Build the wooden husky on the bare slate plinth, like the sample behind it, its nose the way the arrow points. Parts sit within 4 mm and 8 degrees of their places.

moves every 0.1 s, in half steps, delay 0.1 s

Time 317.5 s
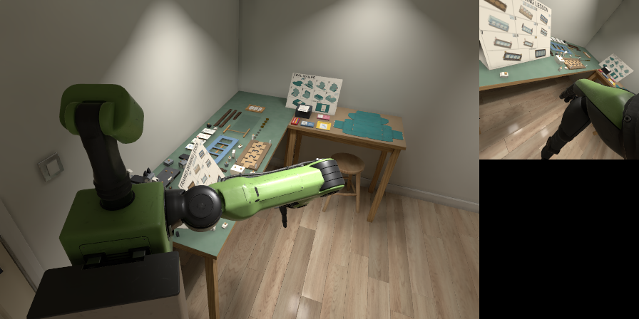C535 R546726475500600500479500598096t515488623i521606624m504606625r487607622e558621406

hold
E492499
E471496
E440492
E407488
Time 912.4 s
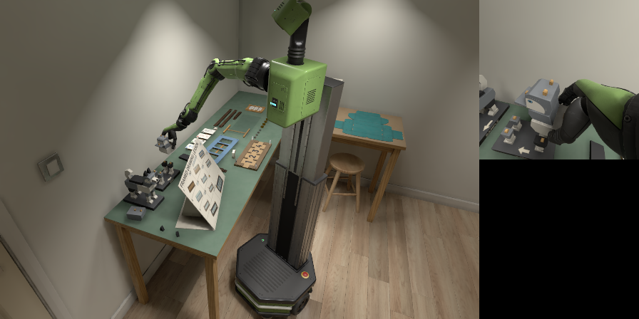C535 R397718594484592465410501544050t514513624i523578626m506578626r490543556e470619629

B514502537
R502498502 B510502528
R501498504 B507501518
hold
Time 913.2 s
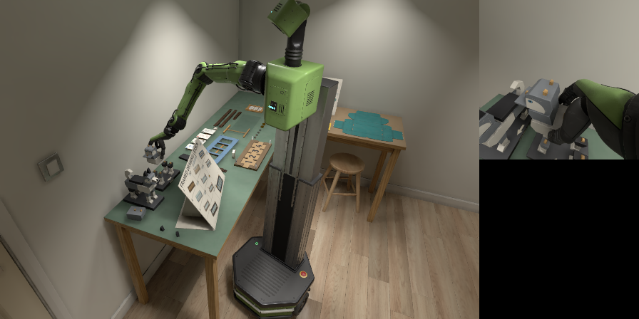C535 R388718572488592464406501534050t514513624i523578626m506578626r490543556e455619612

hold
R500502498 B500500500
R502512500e498512500
R502530500e500530500
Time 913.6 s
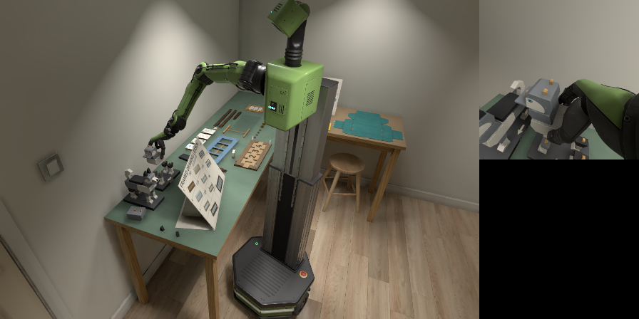C535 R388719572488592464406501534050t515513624i523578626m506578626r490543556e455619612

R500546500e506550503
R498552498e509560504
R498550498e508556503
R498542498e494540497
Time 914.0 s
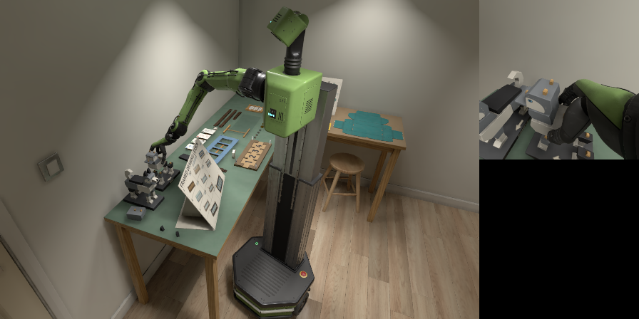C535 R388728572487592463406501534050t515513624i523578626m506578626r490543556e457629612

R498526500e485516493
Re489502494
hold
R504498499500500500500
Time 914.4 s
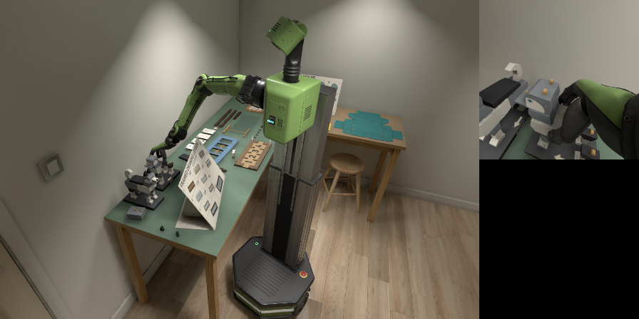C535 R388733572488592464406501534050t515513624i523578626m506578626r490543556e455634611

R504498501
hold
R500498502
R499496506502502498500
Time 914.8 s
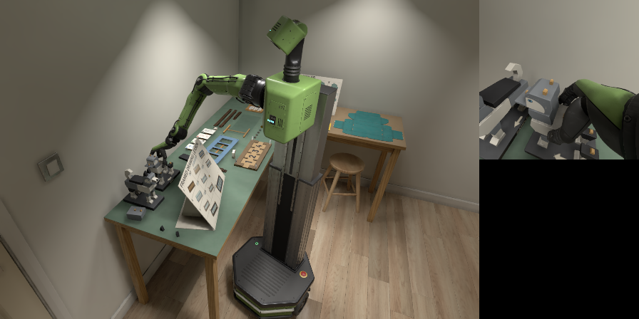C535 R388733572488592464406501534050t515513624i523578626m506578626r490543556e455633611

R500492510504504499500
R503490509507506497500
R503492505
R502496502502502498500
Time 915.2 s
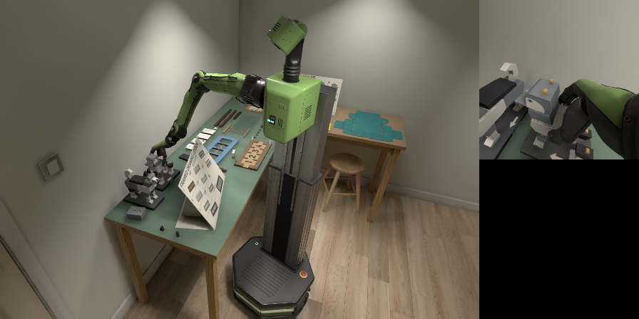C535 R388732574488594468407501537050t515513624i523578626m506578626r490543556e451629609

hold
hold
hold
R500502498498498502500
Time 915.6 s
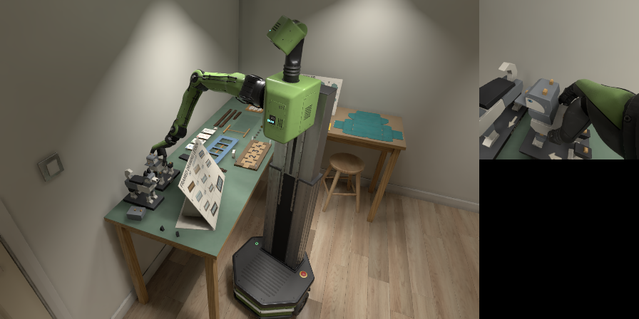C535 R388732575489594468407502538050t515513624i523578626m506578626r490543556e450627608

R503508494495498503500
R503510496493498503500
R502508498496496501500
R500506500498496502500
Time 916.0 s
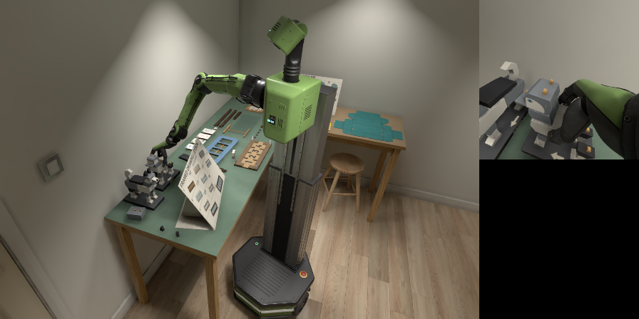C535 R389733574488593465407502536050t515513624i523578626m506578626r490543556e454632611

R498504500
R500504498
R500504498
R500506500498498502500
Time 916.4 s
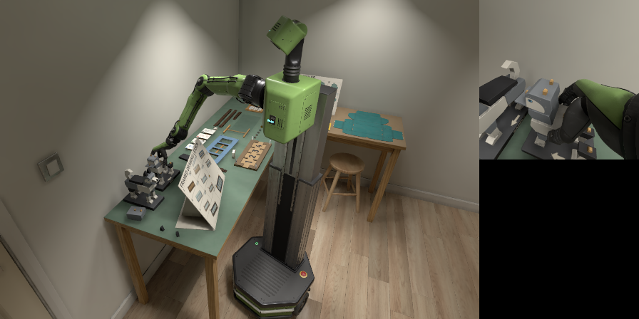C535 R389734574488593465406501535050t515513624i523578626m506578626r490543556e456635612

R500506500
R500504500
R500502500t501524496
hold
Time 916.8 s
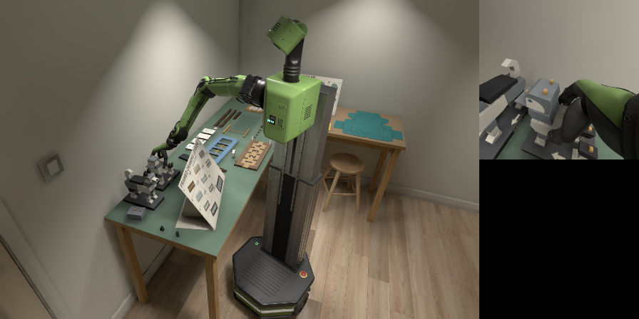C535 R389736574488592463406501534050t515513624i523578626m506578626r490543556e458638613

hold
R500500498
R500504498500498502500
R500506500
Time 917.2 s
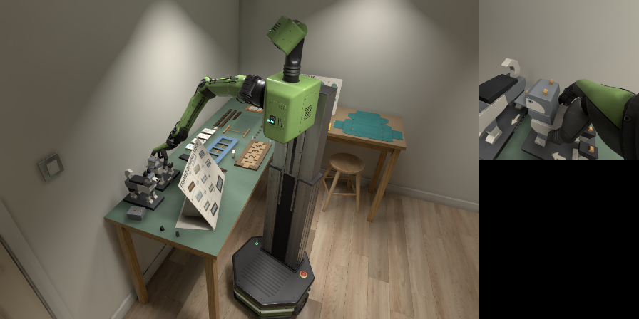C535 R389736574487592463406500534050t514513624i523578626m506578626r490543556e458638613

hold
hold
R500500498
hold
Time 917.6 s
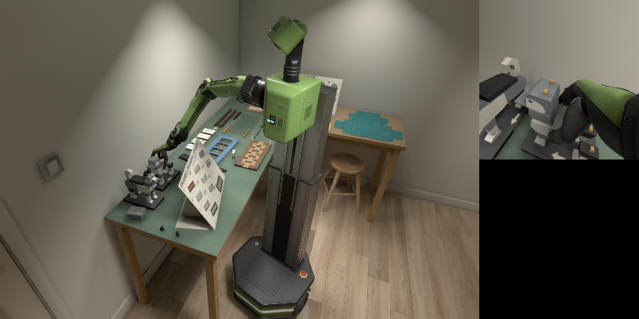C535 R389737574487592463406500533050t514513624i523578626m506578626r490543556e460640614

hold
Rt501518498i500491499m500491498
Rt500506500i500497500m500497500
Rt500499500i500501500m500501500
Rt500498500i500502500m500502500
Rt500497500i500504500m500503500
Rt500496500i500504500m500504500
Rt501494500i500508500m500508500r500498504
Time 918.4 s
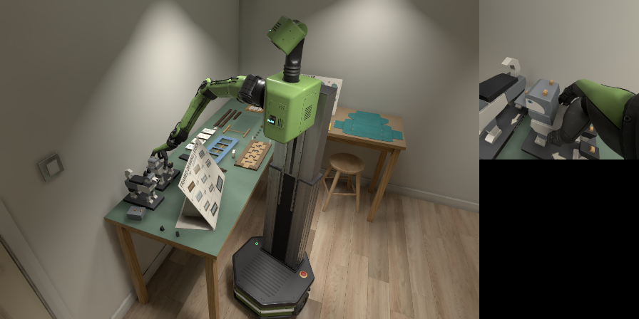C535 R389737574487592463406500533056t514510625i524580626m507580626r490543556e460640614

Rt501496500r500499505
Rr500499505
Rr500499506
Rr500499505
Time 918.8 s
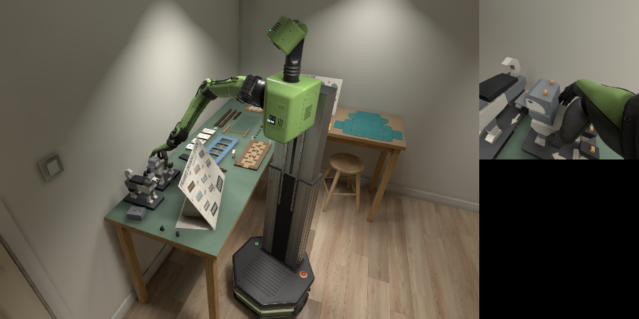C535 R389737574487592463406500533068t515505625i524588626m507588626r490541561e460640614

R500494500t500501500
R498488500502502498500
R498480500503504496500r500500501
R500476498505508497500
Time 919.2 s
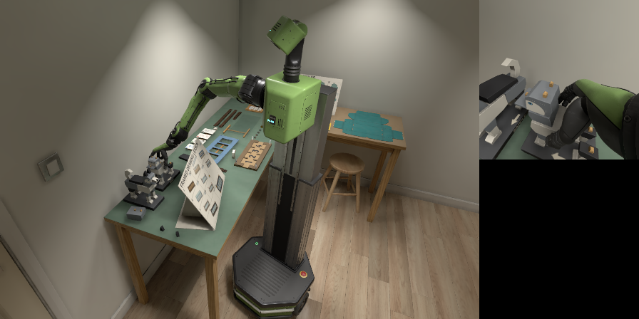C535 R388736574487592464406500534068t515505625i524588626m507588626r490540565e458638613

R503474496506516499500
R503474496508520503500
R503482496506514503500
hold
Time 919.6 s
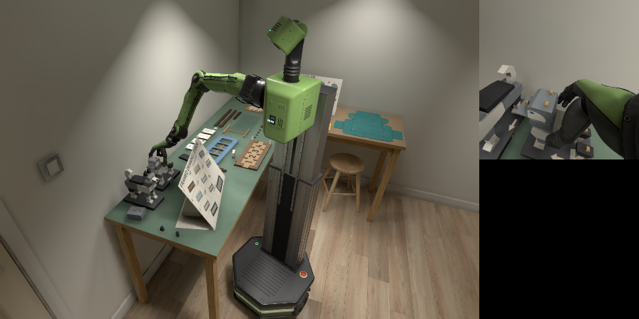C535 R388730574483594469410498544068t515505625i524588626m507588626r490540566e448625606

hold
hold
hold
hold
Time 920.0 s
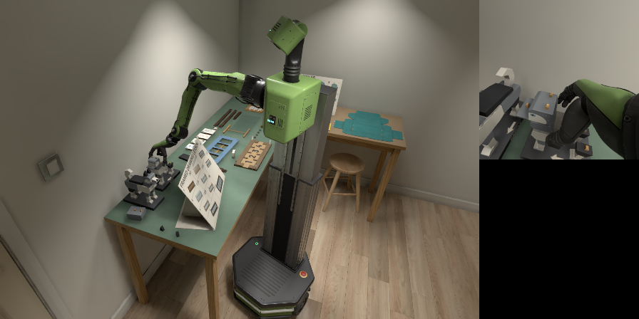C535 R388730574483594470411498545068t515505625i524588626m507588626r490540566e448625606

R500492500e500492500
R500484500e500484500
R502480500e500482500
hold
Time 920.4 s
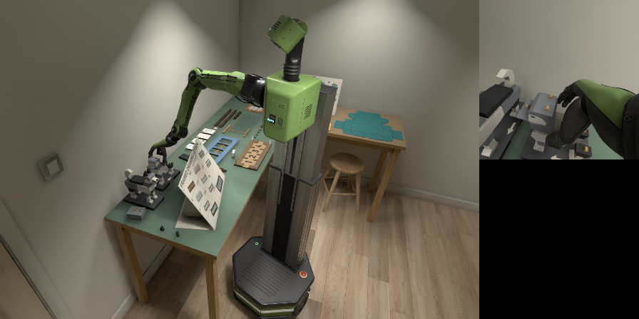C535 R388728574483594470411498545068t515505625i524588626m507588626r490540566e448623606

hold
hold
hold
hold
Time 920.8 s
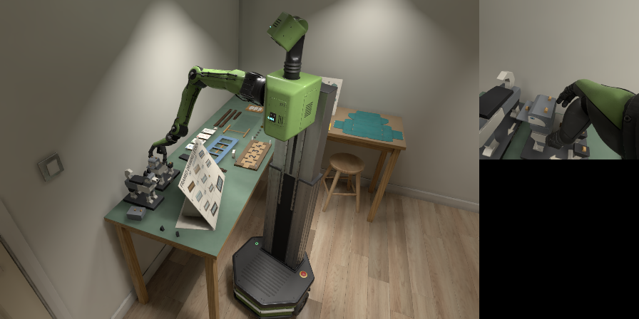C535 R389727574483594470411498545068t515505625i524588626m507588626r490540566e448622606

hold
Rt500498500i499503500m499495498
Rt500493500i496509500m498477490
Rt500487499i494514499m499463472
Rt500485498i493514498m500463460
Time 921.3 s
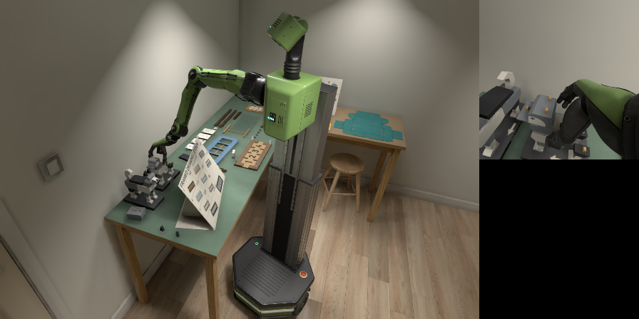C535 R389727574483594470411498545068t515503625i523592626m506580623r490540566e448622606

Ri498508498m499478463
Rt500494499i498504499m501491476
Ri497501500
Rm501500495
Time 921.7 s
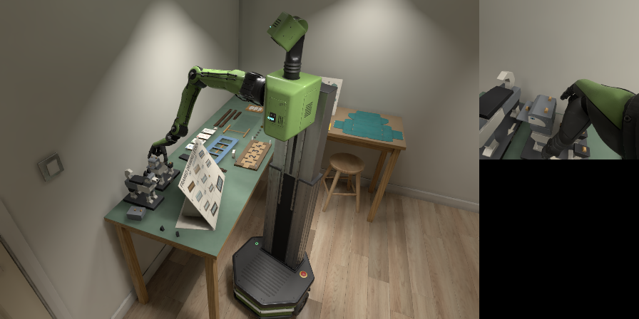C535 R389727574483594470411498545071t515489623i518605624m505544579r490540566e448622606

R500498500t500508502i498497501
R496490497505502507500t500517501i499490501
R493480495510506514500t500516501i500488501
R492466490513512519500t500511500i500487500
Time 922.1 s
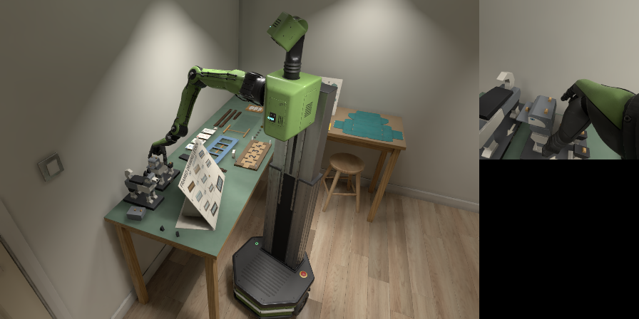C535 R388726574479594473411494546056t515499625i515598626m506544574r490540566e448622606

R492454490516514523500t500512500i500489500
R496448491518516526500t500514500i500488500
R499444494518516526500t500513500i500488500
R503438496518518526500t500497500i500488500
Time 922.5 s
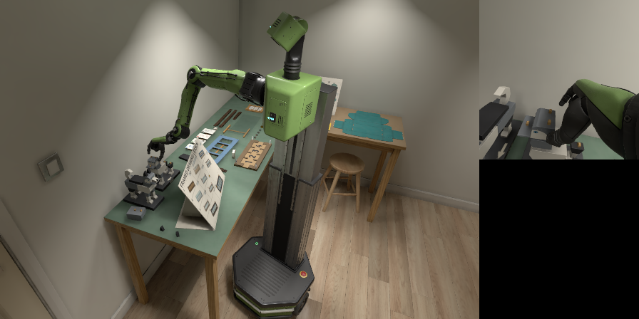C535 R386717572464592484418477552037t515512625i515585625m506544574r490540566e447621605

R507434497518518526500i500488500
R512432500518518526500t500503499i500496499
R516430501516518525500t500501500i500498500
R516442501513516519500t500510500i500497500
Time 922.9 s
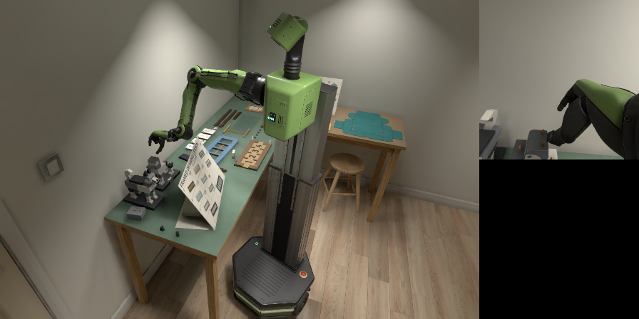C535 R387704573447585501431456557030t515512625i515571625m506544574r490540566e446621604

R512458502510512512500t500503500i500498500
R508478503505506507500t501513498i501488497m500500498r500500498
Rt500505500i500499500m500500501r500499500
Rt500504500m500500501r500500501
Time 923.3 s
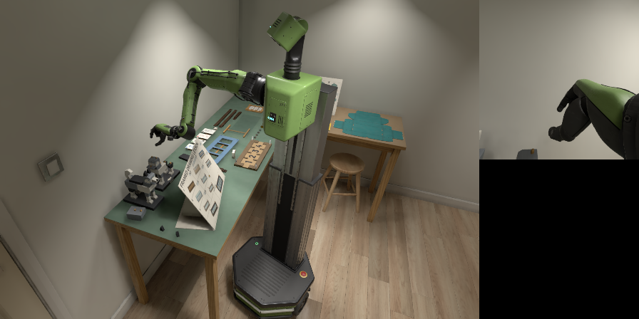C535 R389694573439578512441445560020t515520624i515568625m506544574r490540566e446621604

Rt500499500i500503501r500500501
Rt500509498i501490498m500500498r500501498
Rt500502500i500498500m499500500r500500499
R500500500t500509499i500493499m500500498r500500498
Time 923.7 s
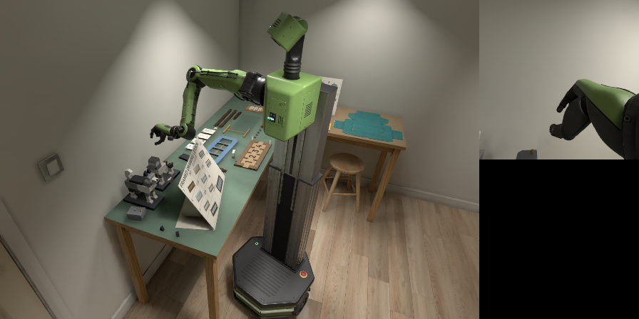C535 R389694573439578512442445559014t515525624i516566625m507543574r490540566e446621604

Rt500496501i499507501m500500501r500500501
hold
Ri499506501
Rr500500501
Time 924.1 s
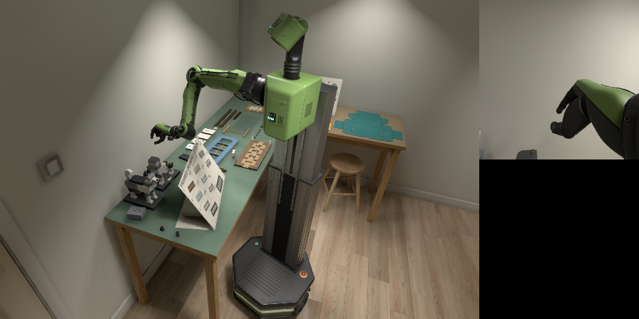C535 R389694573439578512441445559012t515527624i515566625m506543574r490540565e446621604

hold
B498500499
B492500497
B483500493
B473500489
